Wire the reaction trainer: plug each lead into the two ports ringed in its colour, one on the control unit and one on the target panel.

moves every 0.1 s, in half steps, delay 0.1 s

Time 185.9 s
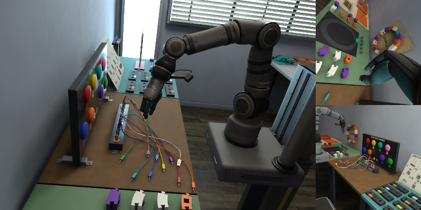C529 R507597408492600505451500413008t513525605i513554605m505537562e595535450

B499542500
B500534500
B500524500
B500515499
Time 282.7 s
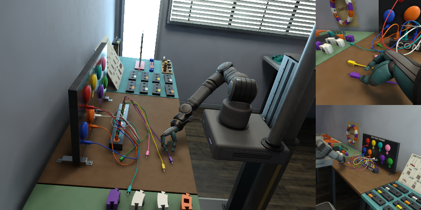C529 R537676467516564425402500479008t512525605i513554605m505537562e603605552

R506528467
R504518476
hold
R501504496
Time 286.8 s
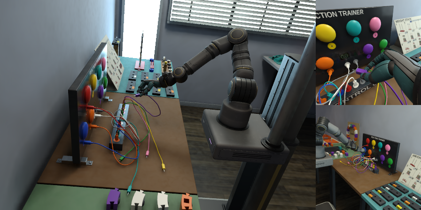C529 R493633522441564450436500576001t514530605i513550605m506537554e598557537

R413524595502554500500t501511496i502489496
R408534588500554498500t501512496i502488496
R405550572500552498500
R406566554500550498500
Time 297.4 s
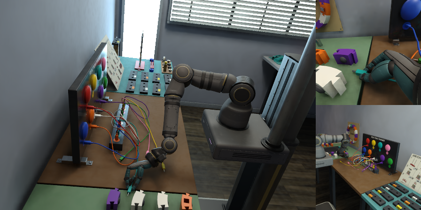C529 R498679414484564425402500521002t514528605i513548606m505536561e540596501

Rt499514495i502487495m500500497
Rm500500497
hold
Rt499512496i502489496m500500497
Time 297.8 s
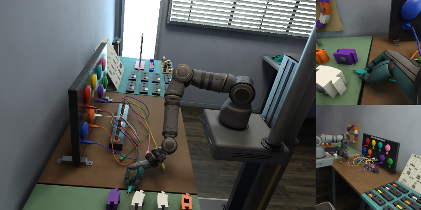C529 R498679414484565425402500521001t515528605i513547605m505537558e540596501

Rt498508498i501492498
Rt498507498i501494498m500500498
R500496502i501493498m500501499
R501476506t499508498i502492497
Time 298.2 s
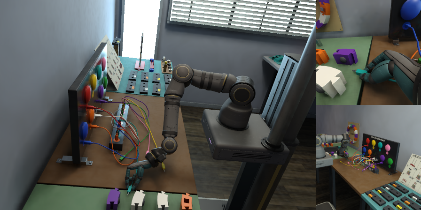C529 R498679415484565425402500521002t514528605i513548606m505537555e540596501

R501448516498502500500t499507498i501493498
R505418538498510500500
R507400558500520500500
R510390579500530500500e540398548
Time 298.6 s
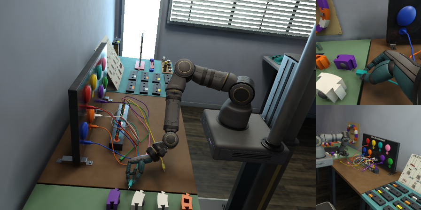C529 R498670419481564426403500525002t513528605i513548606m505538555e542587505

R507386591500534500500t501508498i502491497e552394550
R504384598500538500500t501510497i502490496e562392548
R498384599500538500500t501511497i502489496m500500499e574388540
R491386602500540500500t501512496i501488496m500500498e582390530
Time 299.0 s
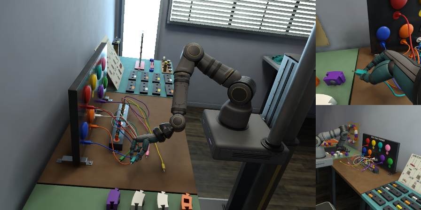C529 R499652433467564431410500543002t513528605i514548606m505538555e551571512

R484390605500540500500t502514495i502487495e591394523
R477400610500542500500e595404516
R472412617500542500500e593416512
R470426627500540500500e590432509
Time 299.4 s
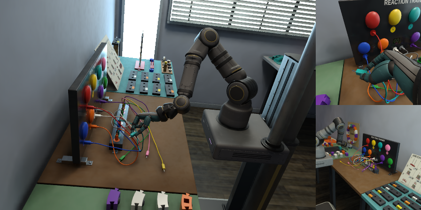C529 R495636450453564439421500561002t514528605i514548606m505538553e565555516

R469440634500540500500e582444507
R469456641500538500500t501510497i501490496e572458507
R471466645500538500500t500506499i500493498e560470505
R473474645500538500500m500500501e551478508
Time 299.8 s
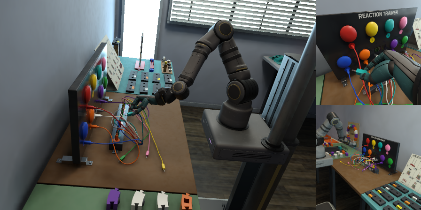C529 R490627472442564450435500576002t514528605i514548606m505538553e577547517

R474478648500540500500t501507498m500500502e542484506
R474480648502540500500i501493498e533490506
R470482649502540500500e523496506
R466482648502540500500e513500508
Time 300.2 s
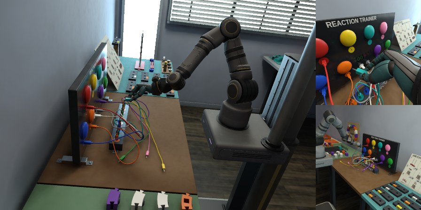C529 R486624495432564464453500588002t515528605i513548606m505538555e583545518

R460482645500540500500e500506512
R453484642500540500500e487514516
R444488634500540500500e472526521
R426500610500540500500e445544524
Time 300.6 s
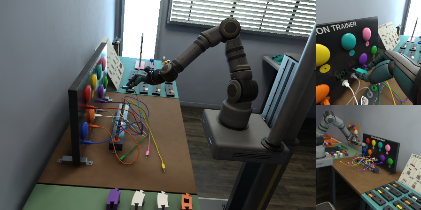C529 R479622517426564478472500596002t515528605i513548606m505538555e582547520

R409514583500540500500t499507498e418562523
R396530545500538500500t499508498i501491497e398578513
R392538520502534498500t499509497i502490496m500500499e390588500
R406536503502524498500t499511497i502489496
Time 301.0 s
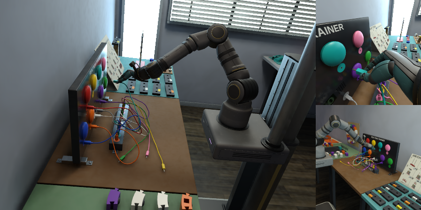C529 R464625528423564494492501600002t515528605i513548606m505538555e569558523

R425526496t500512496i502488495m500500498
R454514495500508500500t500513495i502487495
Rt500512496i502489496
Rt499508498i501493498
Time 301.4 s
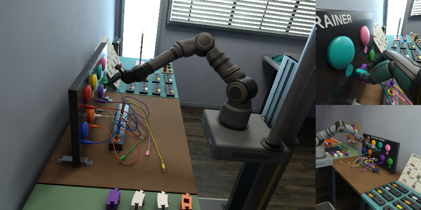C529 R454628528424565499499500600002t515528605i513547606m505538553e560565521

Rt499507498i501494498m500500501
hold
Rm500500502
Ri501493498
hold
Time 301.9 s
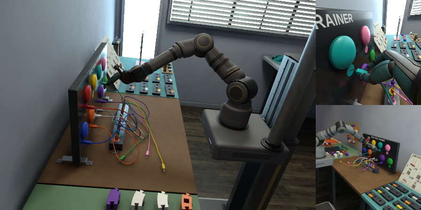C529 R454628528424564499499500600002t514528605i513548606m505538554e560566521

R498498500
hold
hold
hold
